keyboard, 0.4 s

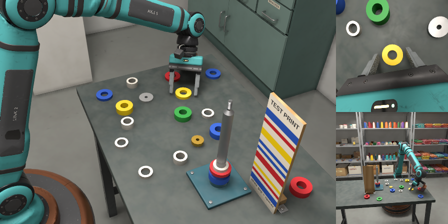R 59 795 1014, -7 89 -45, -99 0 15, 73. Camera 812, 0 66 75, 100 -1 0

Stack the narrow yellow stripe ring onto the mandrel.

> x28
